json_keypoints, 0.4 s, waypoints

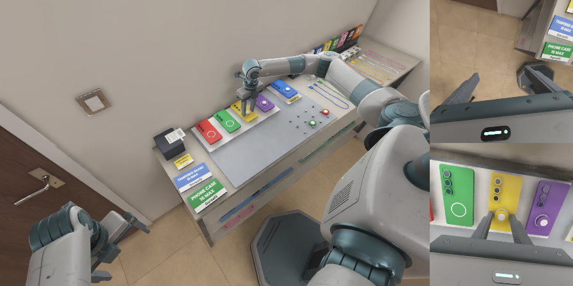R 614 -320 59, 0 0 -100, -34 -94 0, 48. L 541 481 253, 0 0 -100, 0 -100 0, 128. Base. Camera 270 375 866, 38 -43 -82, -81 -59 -6
{"right": {"points": [614.4, -320.5, 179.3, 625.8, -288.4, 59.3, 602.7, -352.0, 59.2]}, "left": {"points": [541.0, 481.7, 372.9, 540.8, 407.5, 253.0, 540.8, 555.5, 252.8]}, "base": [0.0, 0.0, 0.000]}

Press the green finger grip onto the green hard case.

{"right": {"points": [575.7, -338.2, 197.1, 588.6, -306.8, 77.1, 563.8, -369.8, 77.0]}, "left": {"points": [541.5, 481.3, 372.7, 541.3, 407.2, 252.7, 541.3, 555.2, 252.6]}, "base": [0.0, -0.1, 0.000]}
